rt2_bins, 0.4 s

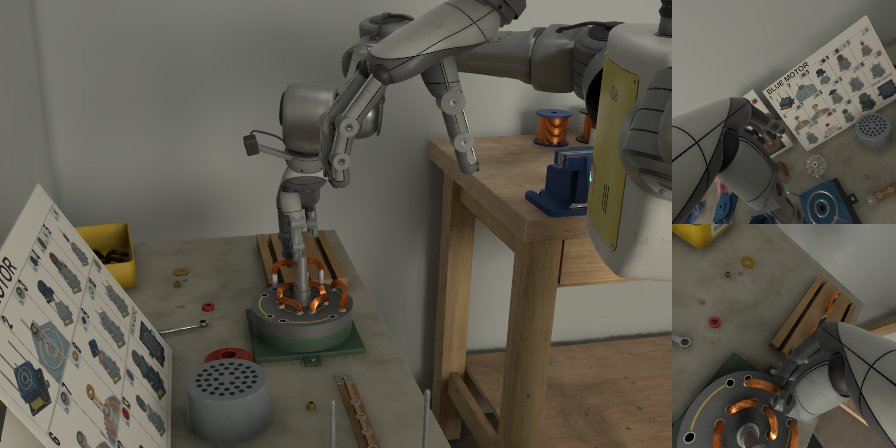R 553 -59 99, -15 38 -91, 34 -85 -40, 3, tips 17 40 134, 25 60 135, 6 59 136, -11 47 60. L 368 351 375, 0 0 -100, -92 -39 0, 104, tips 9 10 133, 25 -112 135, 6 -113 135, -11 -113 131. Base. Camera 321 1020 566, 15 -92 -35, -99 -16 0

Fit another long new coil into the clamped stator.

0 130 124 122 128 128 128 255 128 128 128 128 128 128 128 128 128 128 128 128 128 128 128 128 128 128 0 128 128 128 128 128 128 128 128 128 128 128 128 128 128 128
